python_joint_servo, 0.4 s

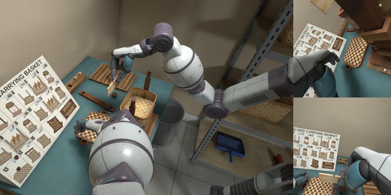R joints 39 13 -8 115 16 -95 37, 716 -163 251, 12 33 -94, 96 -26 3, 0, tips 21 49 153, 25 68 155, 9 56 79. L joints 98 33 -117 102 31 -53 61, 717 72 74, 18 29 -94, -85 53 0, 119, tips 22 30 142, 30 -145 143, 5 -146 144. Torso joints 542. Base. Camera 487 456 795, 10 -71 -69, -95 -28 15
right.servo_j([0.672, 0.223, -0.134, 2.004, 0.274, -1.651, 0.647])
right.gripper.move(0.000)
right.move_thumb(0.021, 0.049, 0.153)
right.move_index(0.025, 0.068, 0.155)
right.move_middle(0.009, 0.056, 0.079)
left.servo_j([1.719, 0.576, -2.048, 1.786, 0.533, -0.930, 1.066])
left.gripper.move(0.119)
left.move_thumb(0.022, 0.030, 0.142)
left.move_index(0.030, -0.145, 0.143)
left.move_middle(0.005, -0.146, 0.144)
torso.move(0.542)
base.move(0.000, 0.000, 0.000)

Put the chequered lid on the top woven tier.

right.servo_j([0.590, 0.254, -0.194, 2.230, 0.268, -1.771, 0.753])
right.move_thumb(0.022, 0.057, 0.151)
right.move_index(0.026, 0.060, 0.152)
left.servo_j([1.704, 0.572, -2.050, 1.774, 0.516, -0.924, 1.079])
left.move_thumb(0.021, 0.030, 0.141)
left.move_middle(0.005, -0.147, 0.144)
